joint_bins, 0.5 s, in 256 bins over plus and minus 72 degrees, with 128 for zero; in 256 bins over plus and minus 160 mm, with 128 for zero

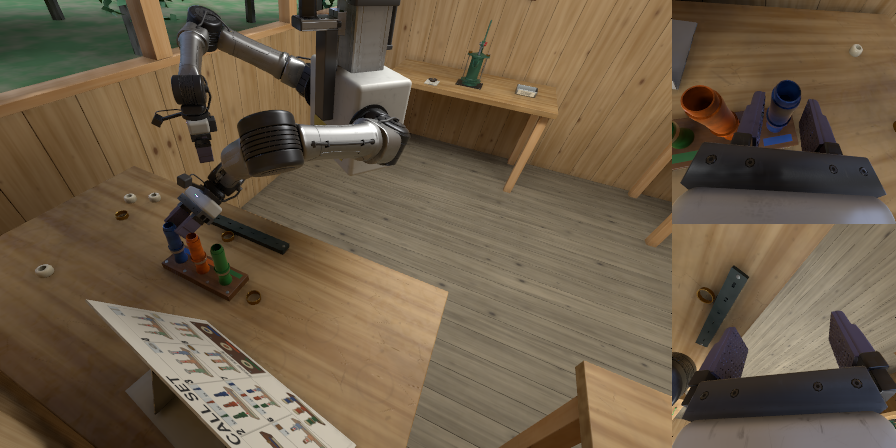R joints 117 27 -111 110 -70 75 -101, 461 -81 199, 1 0 -100, -6 -100 0, 94. L joints 112 21 -134 116 -146 84 -47, 580 155 129, 85 31 -43, 35 -94 0, 41. Torso joints 453. Base. Camera 527 841 692, -38 -64 -67, -89 46 6

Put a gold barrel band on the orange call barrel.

128 128 128 128 128 128 128 255 135 157 163 130 217 115 68 254 128 128 128 128
